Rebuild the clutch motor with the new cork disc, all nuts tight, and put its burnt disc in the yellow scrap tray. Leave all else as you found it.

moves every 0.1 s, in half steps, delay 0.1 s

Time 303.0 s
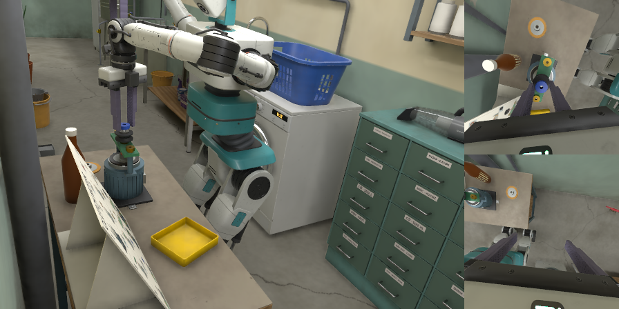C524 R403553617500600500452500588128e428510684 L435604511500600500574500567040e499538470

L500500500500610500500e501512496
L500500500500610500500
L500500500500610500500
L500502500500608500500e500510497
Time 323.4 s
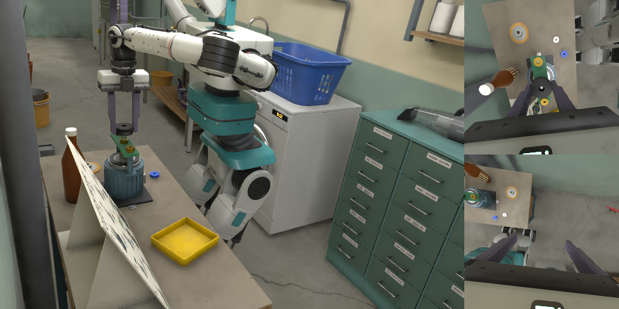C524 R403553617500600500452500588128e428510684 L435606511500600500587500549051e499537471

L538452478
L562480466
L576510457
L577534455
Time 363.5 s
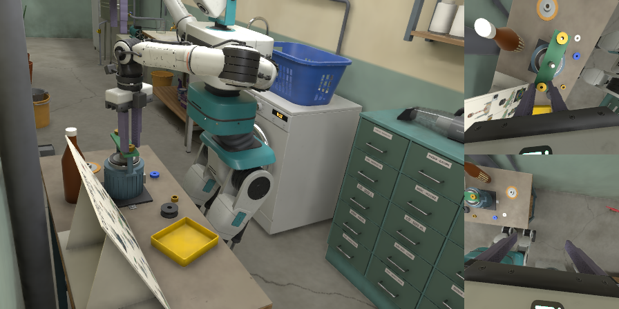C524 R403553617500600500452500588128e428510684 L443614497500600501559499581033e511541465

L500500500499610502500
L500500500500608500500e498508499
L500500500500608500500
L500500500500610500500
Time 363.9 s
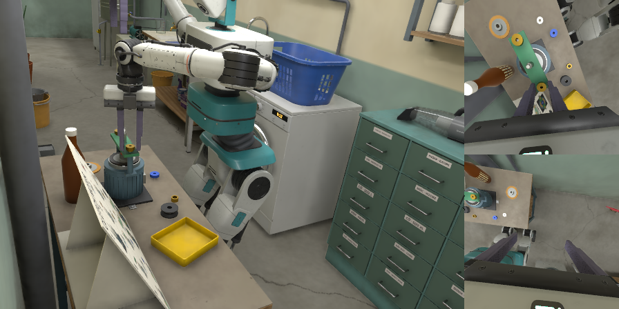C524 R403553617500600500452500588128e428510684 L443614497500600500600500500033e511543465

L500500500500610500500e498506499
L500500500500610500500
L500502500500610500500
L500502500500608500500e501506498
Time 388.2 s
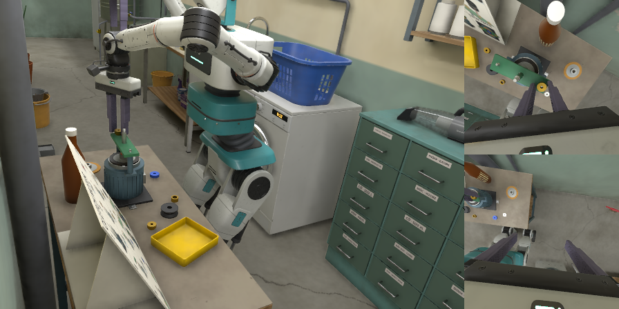C524 R403553617500600500452500588128e428510684 L428615524500600500420500560033e487528482

L500500500500608500500
L500500500500610500500e499518492
L500500500500610500500
L500500500500610500500
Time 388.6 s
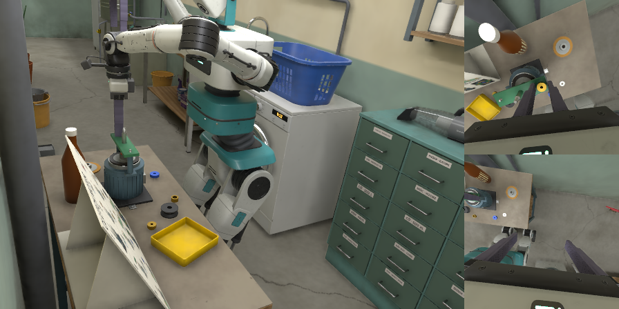C524 R403553617500600500452500588128e428510684 L428615524500600500480500598033e487531480

L500500500500608500500e499516494
L500500500500608500500
L500500500500610500500
L500502500500610500500e498514496
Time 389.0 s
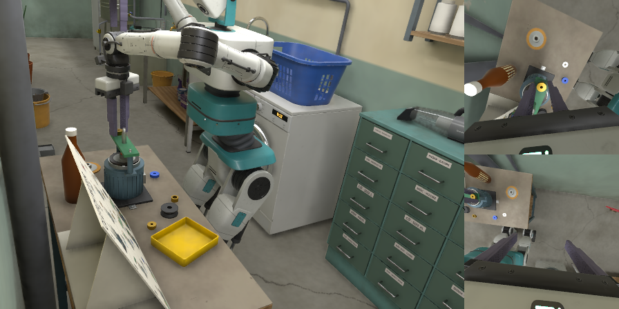C524 R403553617500600500452500588128e428510683 L428615524500600500559500581033e486536479

L500500500500610500500
L500500500500610500500
L500500500500608500500e498514496
L500500500500608500500
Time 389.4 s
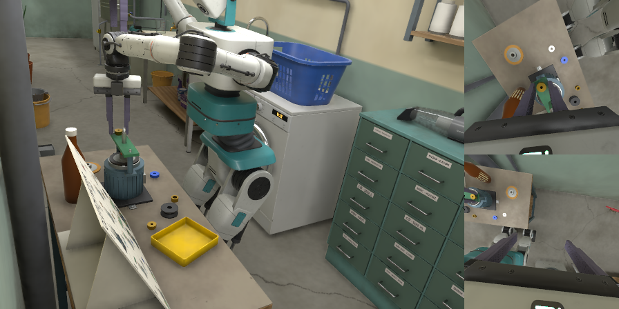C524 R403553617500600500452500588128e428510683 L428615524500600500600500500033e486540477

L500500500500610500500e500510497
L500502500502610501500
L500500500502610501500e500510497
L500500500500610500500
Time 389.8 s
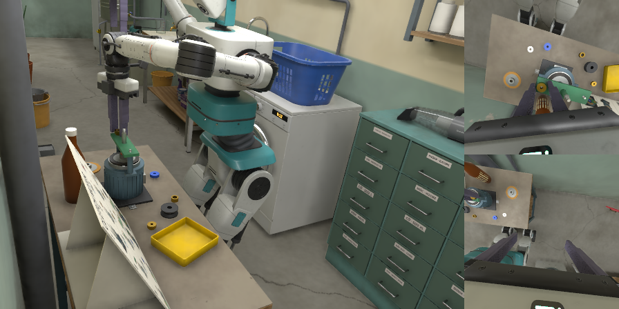C524 R403553617500600500452500588128e428510683 L428615524500600501574500433033e486542477

L500500500500608500500
L500502500500608500500e500510497
L500500497500604500467
L500500500500576500500
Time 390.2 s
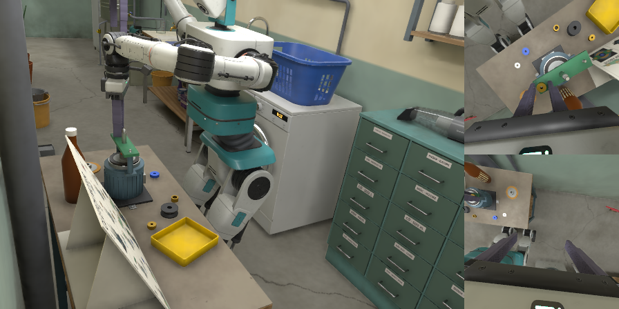C524 R403553617500600500452500588128e428510684 L428615524500600500501500400033e485545476

L500500500502542501500
L500500500502518501500
L500500500
L500500500500500500500
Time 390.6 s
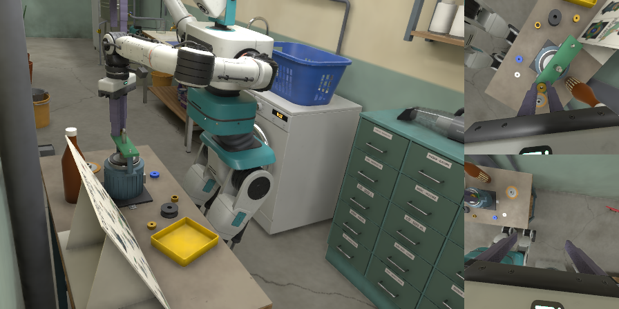C524 R403553617500600500452500588128e428510684 L428615524500600500472500404024e485546476

hold
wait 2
L500500500500462500500e502490501
L500500500500422500500
L500500500500402500500
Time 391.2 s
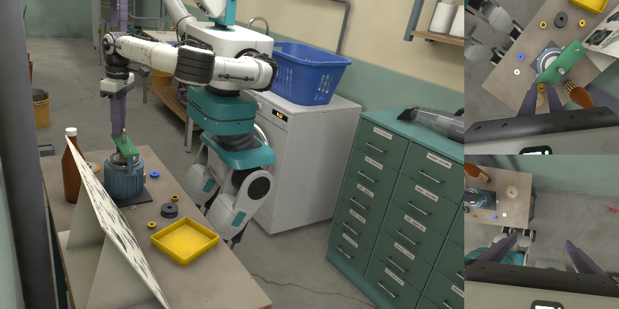C524 R403553617500600500452500588128e428510684 L428615524500600500492500400024e485546476

L500500500500394500500e500488503
L500500500500392500500
L500500500500390500500e503484502
L500500500500390500500
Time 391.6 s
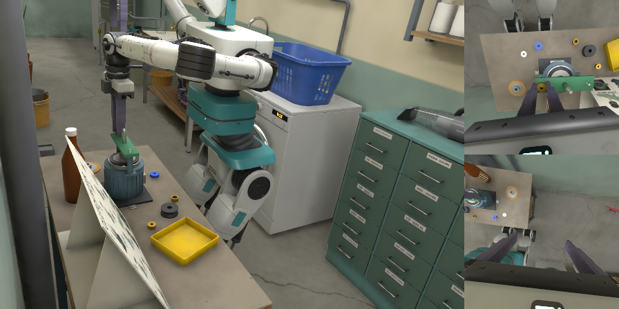C524 R403553617500600500452500588128e428510684 L428615524500600500574500432024e486542477

L501500498500390500500
L501500498500390500500e502484504
L501500498500390500500
L501500498500392500500
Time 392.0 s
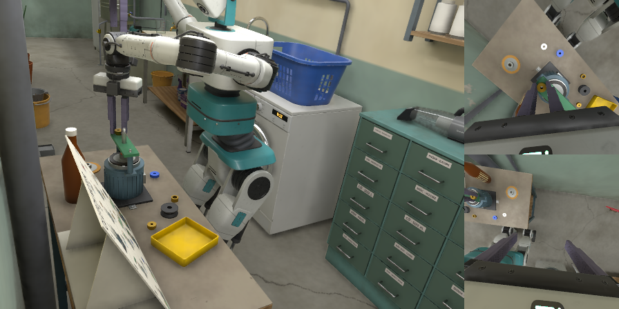C524 R403553617500600500452500588128e428510684 L428615524500600500600500499024e486540477

L501500498500392500500e501484506
L501500498500390500500
L501500498501390498500e501482506
L501500498501390498500
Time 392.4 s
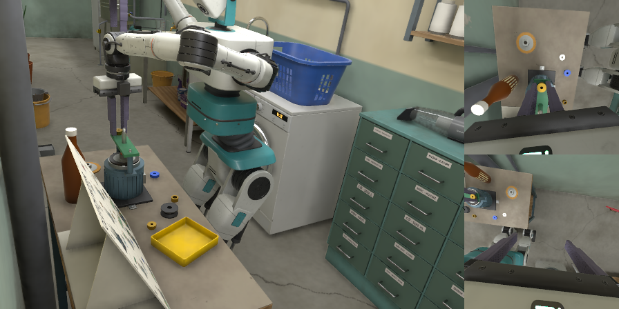C524 R403553617500600500452500588128e428510683 L427615524500600500568500573024e486537478

L501500498500390500500
L501500498501390498500e501480508
L501500498501390498500
L501500498500390500500
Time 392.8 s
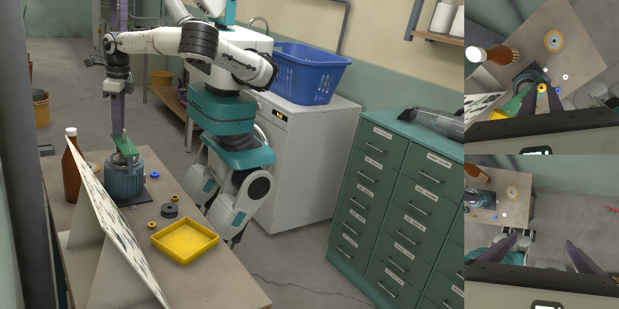C524 R403553617500600500452500588128e428510684 L427615524500600500491500600024e486533480

L503500500500392500500e503480510
L503500500501392498500
L502500501501390498500e502476511
L502500501500390500500
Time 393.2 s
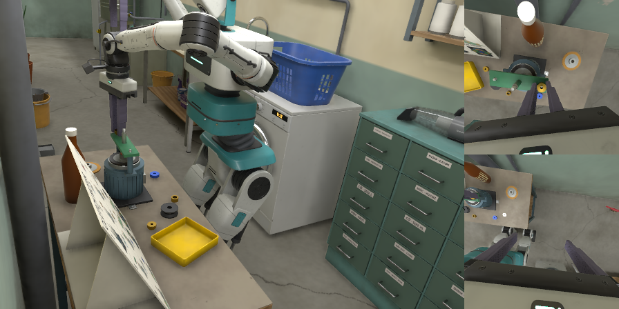C524 R403553617500600500452500588128e428510683 L427615524500600500421500561024e487529482

L502500501500390500500
L500500500500392500500e504474515
L500500500500398500510
L500500500500424500509
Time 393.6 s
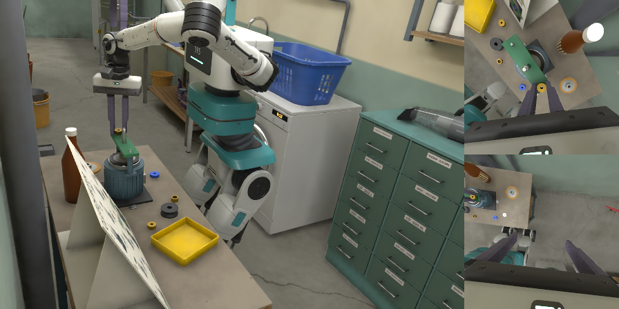C524 R403553617500600500452500588128e428510684 L428615524500600500404500474023e487522486

L500500500500458500500
L500500500500482500500
hold
hold
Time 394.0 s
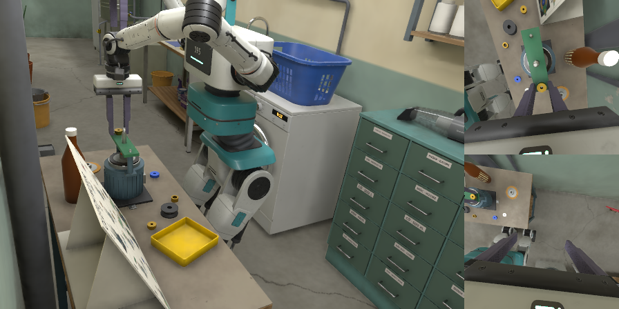C524 R403553617500600500452500588128e428510684 L428615524500600500411500455033e487521486

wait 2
L500500500500540500500
L500500500500580500500e500514490
L500500500500598500500
L500500500500606500500
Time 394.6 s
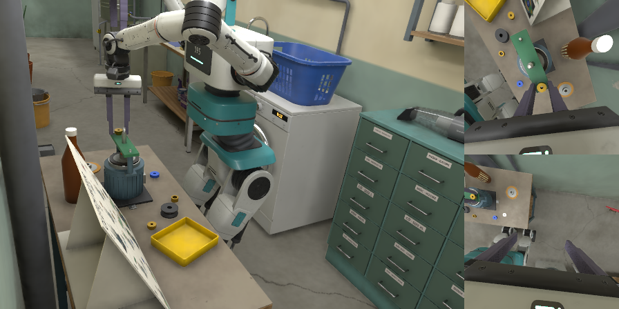C524 R403553617500600500452500588128e428510684 L428615524500600500400500493033e487524484

L500500500500608500500e499524484
L500500500500608500500
L500500500500610500500e497522490
L500500500500610500500
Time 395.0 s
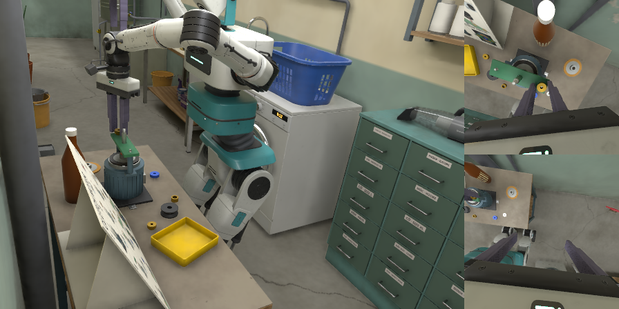C524 R403553617500600500452500588128e428510684 L428615524500600500427500568033e487529481

L500500500500610500500e499518492
L500500500500610500500
L500500500500608500500
L500500500500608500500e499516494
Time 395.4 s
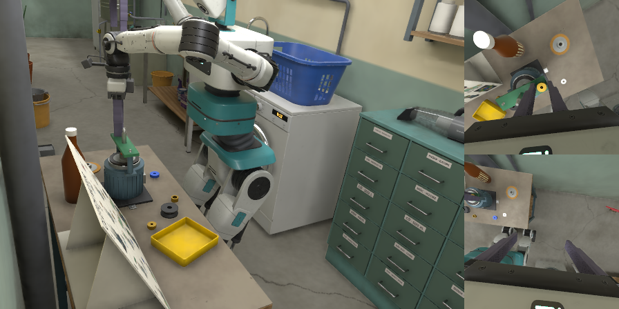C524 R403553617500600500452500588128e428510684 L428615524500600500492500600033e487533480

L500500500500610500500
L500500500500610500500
L500500500500610500500e498514496
L500500500500610500500
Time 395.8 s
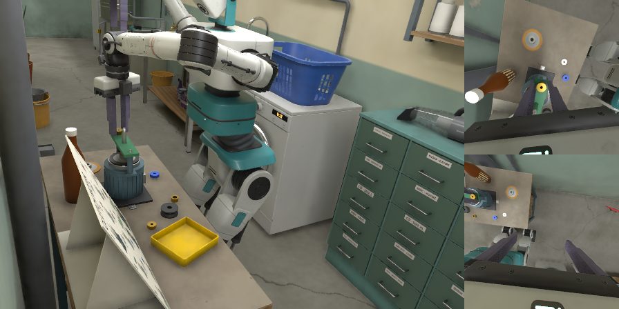C524 R403553617500600500452500588128e428510683 L428615524500600500575500566033e486538478

L500500500500608500500e498512496
L500500500500608500500
L500502500499610502500e500510497
L500502500500610500500
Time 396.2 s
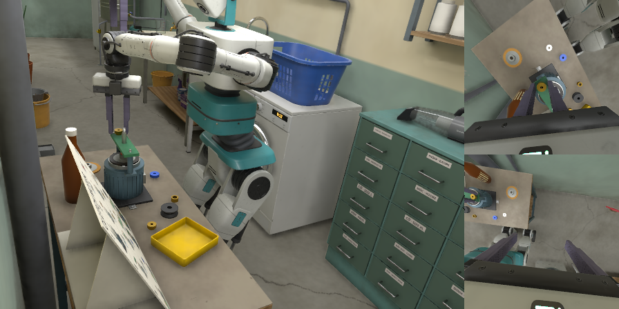C524 R403553617500600500452500588128e428510684 L428615524500600500599500489033e486541477

L500500500500610500500
L500500500502608501500e501512496
L500500500500608500500
L500500500500610500500
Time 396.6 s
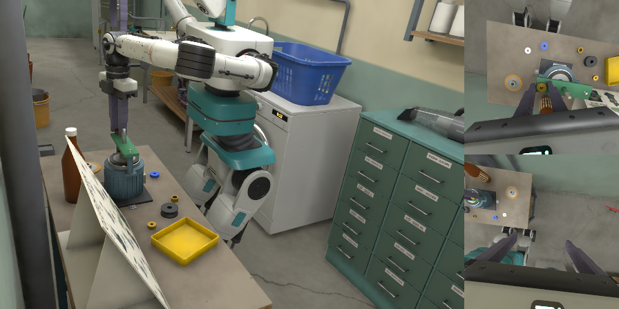C524 R403553617500600500452500588128e428510684 L428615524500600500559500419033e485544476

L500500500500610500500e498510499
L500500500500604500468
L500500500500574500500
L500500500500542500500
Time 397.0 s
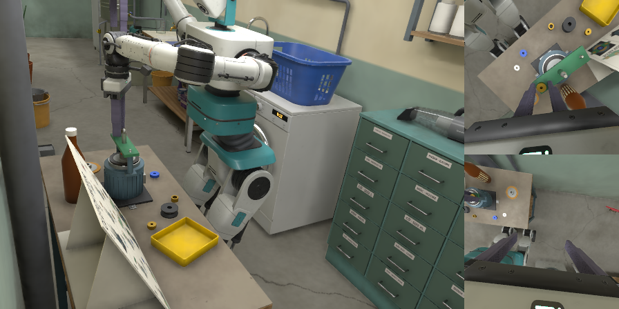C524 R403553617500600500452500588128e428510684 L428615524500600500491500400033e485546476

L500500500500518500500
L500500500
hold
L500500500500500500500
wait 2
L500500500500462500500e502490501
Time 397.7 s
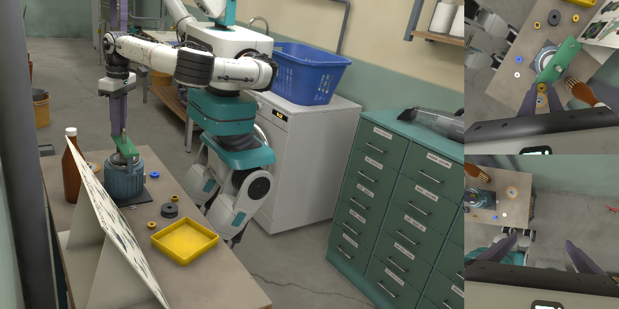C524 R403553617500600500452500588128e428510684 L428615524500600500472500404024e485547476

L500500500500422500500
L500500500500402500500
L500500500500394500500e500488503
L500500500500392500500
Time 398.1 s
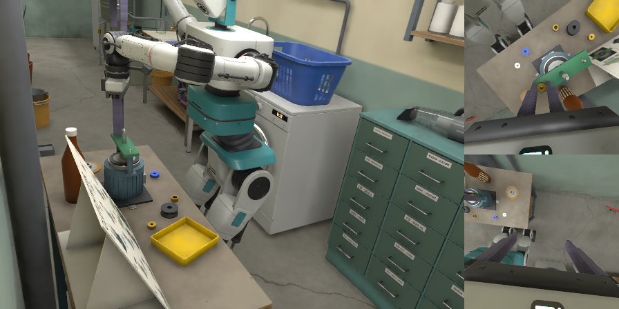C524 R403553617500600500452500588128e428510684 L428615524500600500530500404024e485544476

L500500500500390500500e504486501
L500500500500390500500
L500500500500390500500e503486502
L501500498500390500500
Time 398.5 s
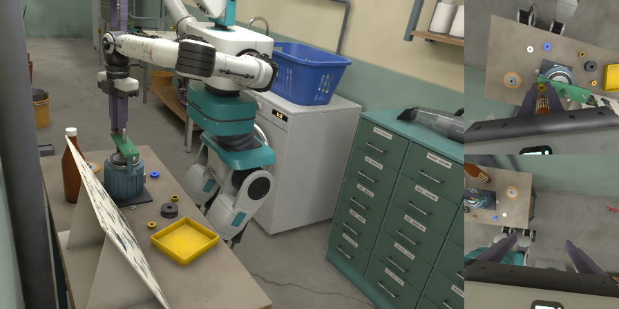C524 R403553617500600500452500588128e428510683 L428615524500600500591500458024e486541477

L501500498500392500500e502484504
L501500498500392500500
L501500498500390500500
L501500498500390500500e501482506
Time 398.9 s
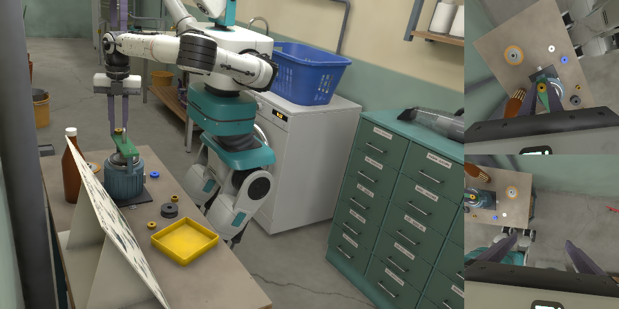C524 R403553617500600500452500588128e428510683 L427615524500600500592500539024e486539478

L501500498500390500500
L501500498500390500500
L501500498500390500500e501480508
L501500498500392500500
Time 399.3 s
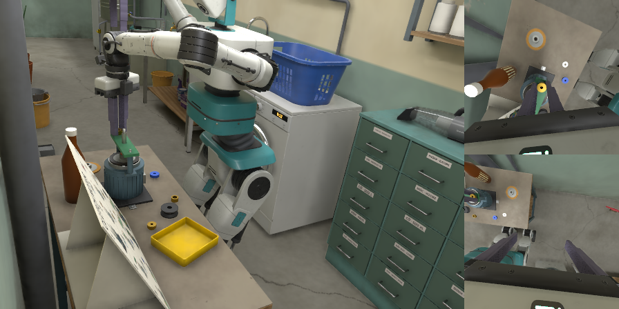C524 R403553617500600500452500588128e428510684 L427615524500600500533500594024e487534479

L501500498500392500500
L501500498500390500500e500480510
L501500498501390498500
L501500498501390498500e501476513
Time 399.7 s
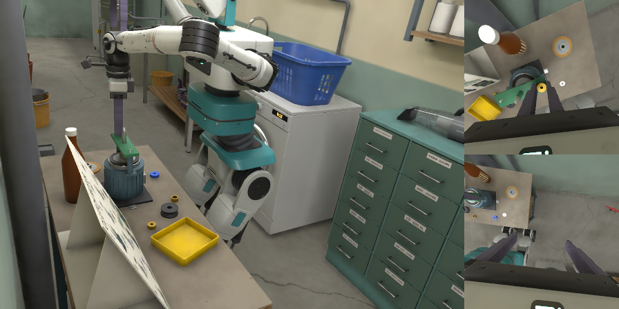C524 R403553617500600500452500588128e428510683 L427614524499600500452500588024e487530481

L501500498500390500500
L500500500498390499500
L500500500500390500500e499476514
L500500500500392500500
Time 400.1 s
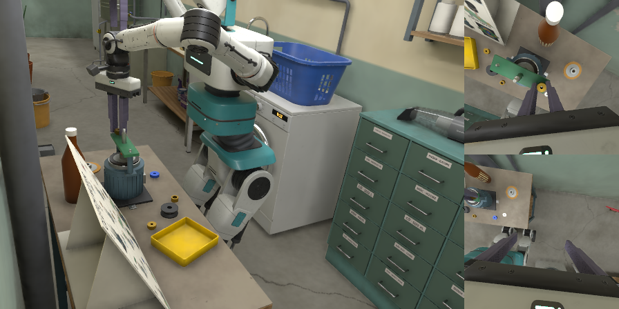C524 R403553617500600500452500588128e428510683 L428614524500600500403500523024e487525483

L500500500500398500510
L500500500500426500509e501482513
L500500500501458498500
L500500500500482500500
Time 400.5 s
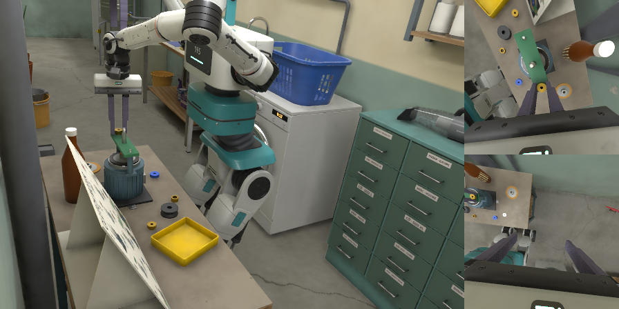C524 R403553617500600500452500588128e428510684 L428614524500600500408500460033e487521486

hold
L500500500500500500500
hold
hold
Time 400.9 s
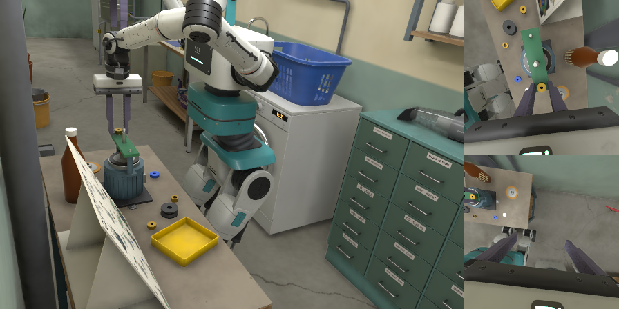C524 R403553617500600500452500588128e428510684 L428614524500600500410500456033e487521486

hold
L500500500500538500500
L500500500500578500500
L500500500500596500500e499518487
L500500500500604500500
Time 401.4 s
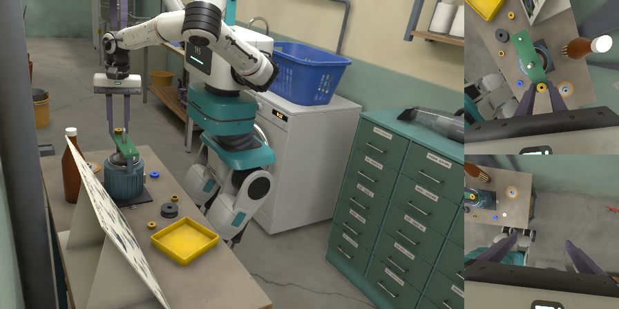C524 R403553617500600500452500588128e428510684 L428614524500600500400500492033e487525484

L502500501500610500500
L500500500500610500500e498522489
L500500500500608500500
L500500500500608500500e499518492
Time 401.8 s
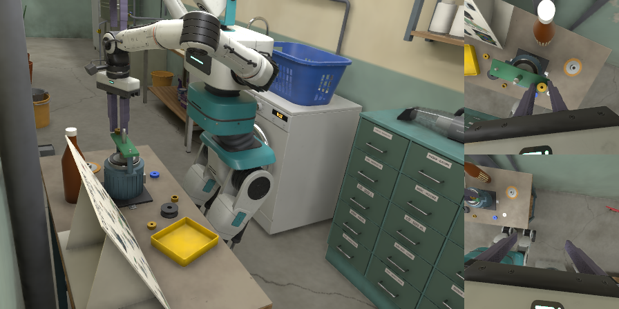C524 R403553617500600500452500588128e428510684 L428614524500600500420500560033e487529482

L500500500500610500500
L500500500500610500500
L500500500500610500500e499514494
L500500500500610500500
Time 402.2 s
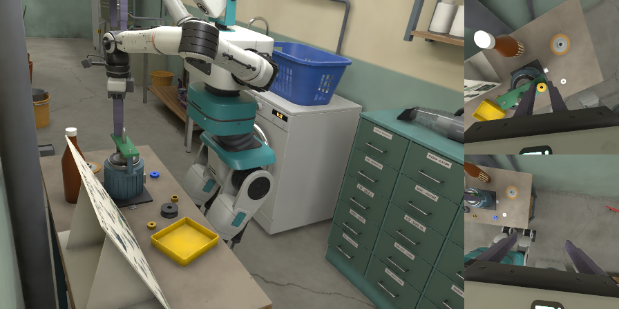C524 R403553617500600500452500588128e428510684 L428614524500600500491500600033e487533479

L500500500500608500500
L500502500500608500500e500516493
L498500499500610500500
L500500500500610500500
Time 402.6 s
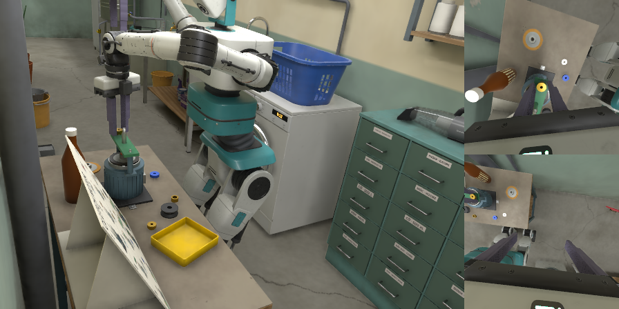C524 R403553616500600500452500588128e428510683 L428614524500600500575500566033e486538478

L500500500500610500500e502512494
L500500500500610500500
L500500500500608500500
L500500500500608500500e501512496
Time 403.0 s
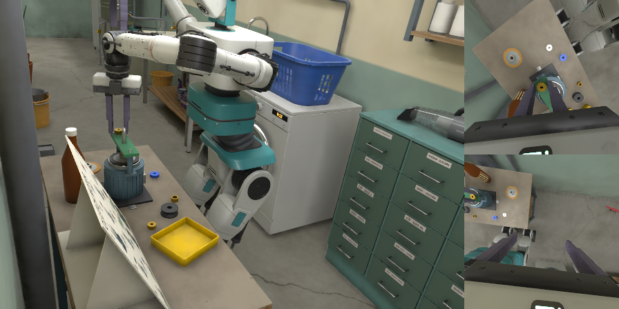C524 R403553617500600500452500588128e428510684 L428614524500600500599500489033e486541477

L500500500502610501500
L500500500500610500500e500510497
L500502500500610500500
L499500502500610500500
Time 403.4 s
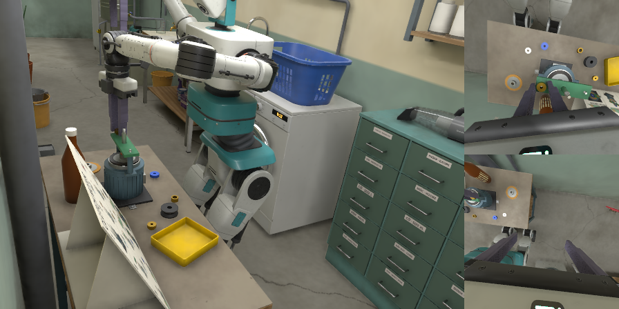C524 R403553617500600500452500588128e428510684 L428614524500600500567500426033e486543477

L500500500500608500500e502506497
L500500500502602501467
L500500500500574500500
L500500500500542500500
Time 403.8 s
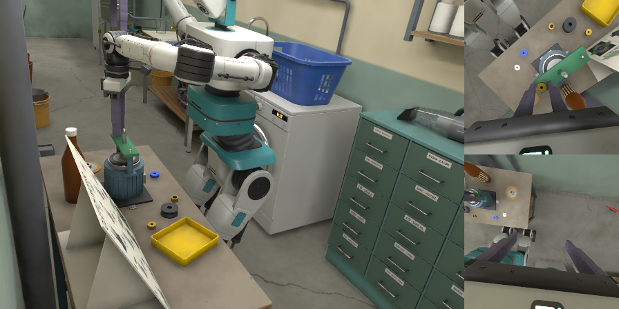C524 R403553617500600500452500588128e428510684 L427614524500600500492500400033e485546476

L500500500500520500500
hold
hold
hold
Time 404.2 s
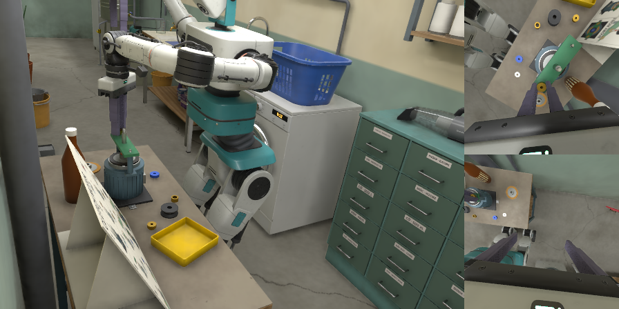C524 R403553617500600500452500588128e428510683 L427614524500600500472500404023e485547476

hold
L500500500500472500500
L500500500500442500500e502490501
L500500500500418500500
L500500500500404500500
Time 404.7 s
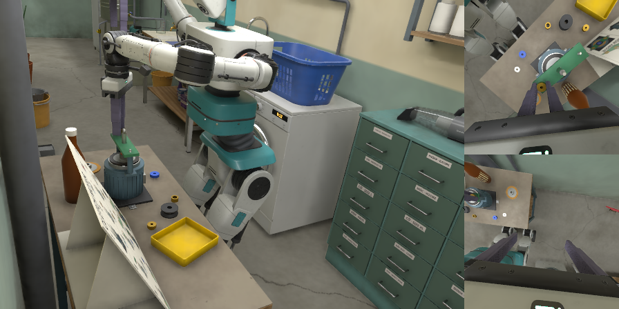C524 R403553617500600500452500588128e428510683 L427614524500600500510500401023e485545476

L500500500500398500500e502488501
L500500500500394500500
L500500500500394500500e503484502
L500500500500396500500
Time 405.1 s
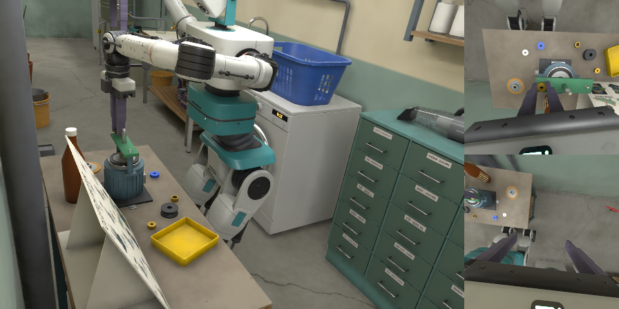C524 R403553617500600500452500588128e428510684 L427614524500600500578500438023e486542477

L500500500500396500500
L500500500500394500500e499488504
L500500500500394500500
L500500500500394500500e501482506
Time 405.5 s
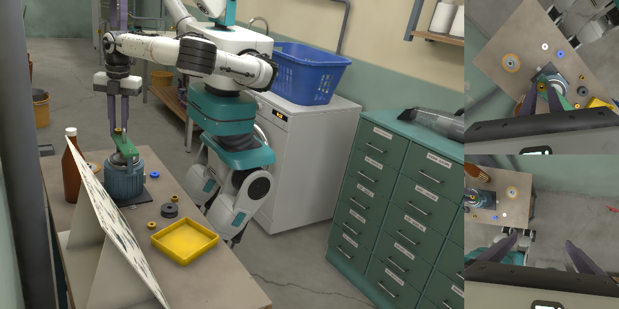C524 R403553617500600500452500588128e428510683 L428614524500600500599500513023e486540477

L500500500500394500500
L500500500500396500500
L500500500500396500500e501484506
L500500500500394500500
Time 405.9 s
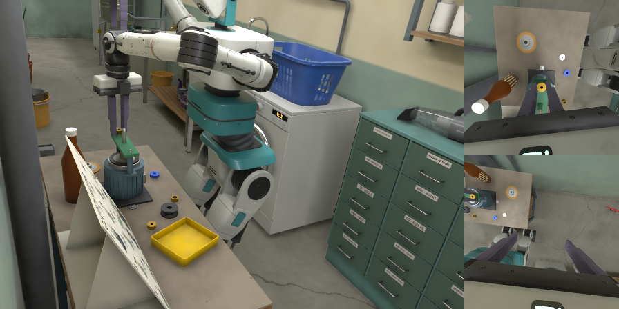C524 R403553617500600500452500588128e428510683 L428614524500600500560500580023e486536478

L500500500500394500500e500482507
L500500500500396500500
L500500500500396500500e501480508
L500500500500394500500
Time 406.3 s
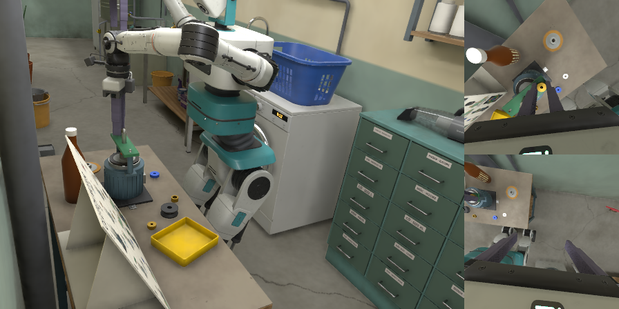C524 R403553617500600500452500588128e428510684 L428614524500600500484500599023e487532480

L500498500500394500500
L500498500500394500500e503478510
L500498500500394500500
L500496500500396500500e503476512
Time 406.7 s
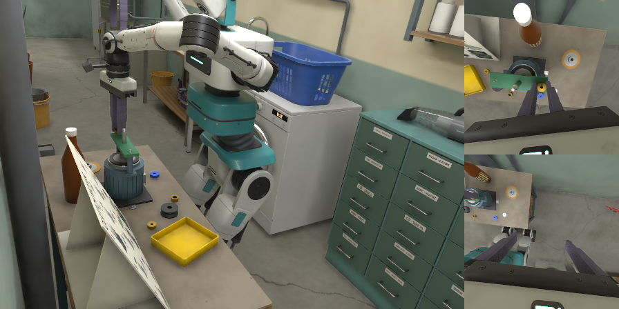C524 R403553617500600500452500588128e428510683 L428614524500600500418500557023e487528482

L500496500500396500500
L500494500500394500500e502474514
L501494498500394500500
L501494498500402500500e504474515
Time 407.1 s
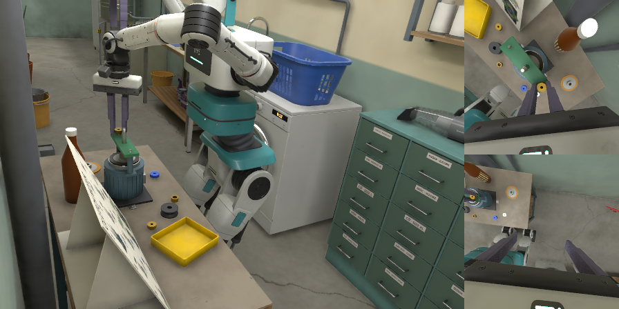C524 R403553617500600500452500588128e428510683 L428614524500600500402500481023e487523485

L501494498500440500500
L501494498500480500500
hold
hold
